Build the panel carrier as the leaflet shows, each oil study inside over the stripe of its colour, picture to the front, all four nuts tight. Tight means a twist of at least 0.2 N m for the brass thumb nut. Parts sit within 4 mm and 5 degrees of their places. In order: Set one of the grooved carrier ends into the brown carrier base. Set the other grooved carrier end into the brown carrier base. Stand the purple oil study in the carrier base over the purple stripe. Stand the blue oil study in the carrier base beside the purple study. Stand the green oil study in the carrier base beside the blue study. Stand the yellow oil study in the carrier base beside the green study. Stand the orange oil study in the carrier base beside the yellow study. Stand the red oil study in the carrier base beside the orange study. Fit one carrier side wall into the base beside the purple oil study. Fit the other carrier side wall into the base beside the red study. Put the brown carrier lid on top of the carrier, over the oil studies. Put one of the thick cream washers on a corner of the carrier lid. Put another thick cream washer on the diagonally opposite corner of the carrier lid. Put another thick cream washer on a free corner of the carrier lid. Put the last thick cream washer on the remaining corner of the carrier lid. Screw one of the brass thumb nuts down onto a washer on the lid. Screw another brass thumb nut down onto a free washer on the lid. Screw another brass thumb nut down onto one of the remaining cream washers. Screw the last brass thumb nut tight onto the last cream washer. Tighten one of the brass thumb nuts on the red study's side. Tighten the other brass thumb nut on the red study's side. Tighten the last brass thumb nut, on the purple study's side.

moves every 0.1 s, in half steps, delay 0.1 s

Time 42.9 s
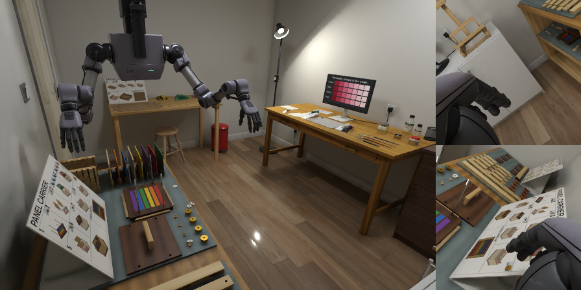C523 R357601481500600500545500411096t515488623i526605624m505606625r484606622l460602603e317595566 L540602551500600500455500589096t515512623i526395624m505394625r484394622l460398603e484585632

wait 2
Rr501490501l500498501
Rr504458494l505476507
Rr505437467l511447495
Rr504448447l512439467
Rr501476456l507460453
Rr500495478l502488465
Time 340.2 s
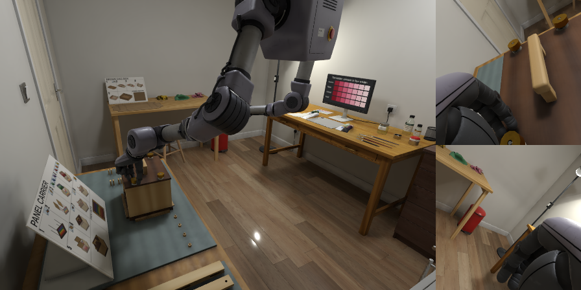C523 R539611618505595532508468594012t515534624i522560625m505561626r489540566l473538560e591561522 L423621445500600500574500433033t516477624i523429625m505429625r489460566l473462559e504539391

L500500500
Lt499498500i500503500m500503500
Lt499497500i500504500m500504500
Lt500497500i500504500m500504500
Lt500497500i500504500m500504500
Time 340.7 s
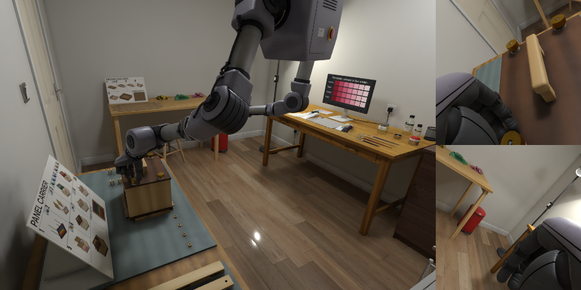C523 R539611618505595532508468594012t515534624i522560625m505561626r489540566l473538560e591561522 L423621445500600500573500432027t515475624i522433625m505433625r489460566l473462559e504539390

Lt500497500i500504500m500504500
Li500504500m500504500
Lt500497500i500499500m500504500
Lt500501500i500499500m500502500
Lt501488497i499507498m500505498r500500499l500500499
Lt502478492i499513496m500510495r500500497l500500497
L502500499500508500500t502484496i499509498m500507497
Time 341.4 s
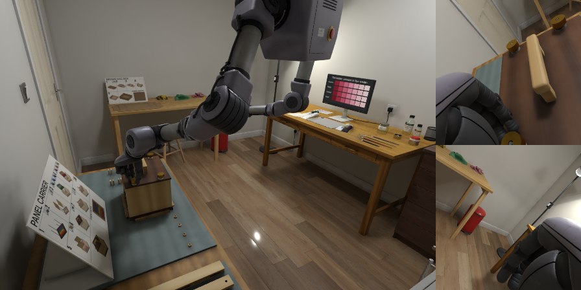C523 R539611618505595532508468594012t515534624i522560625m505561626r489540566l473538560e591561522 L423621445500600500573500432021t515472624i522435625m505437625r489460566l473462559e504539391

L500500500500518500500t502483495i499510497m500508497r500500497
L500500500500526500500t503480493i499512496m500510496r500500497l500500498
L500500500500530500500t502478492i499513495l500500498
L502500499500530500500t502474490i499515495m500511495r500500497l500500498
L503500501502528499500t501472488i499517494m500512494r500499497l500499498
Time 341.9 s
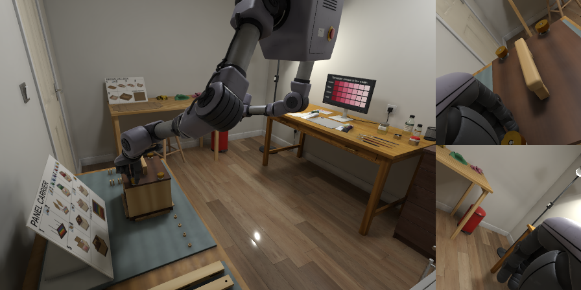C523 R539611618505595532508468594012t515534624i522560625m505561626r489540566l473538560e591561522 L423621444500600500558500419017t517470623i522436625m505439624r489460561l473462555e499536389

L503500501501528497500t501469486i498519493m500514493l500499498
L503500501499530498500t500470487r500499498l500499498
L503500501500526500500t499470487r500499498l500499498
L504500503500518500500t498470487
L504500503500512500500
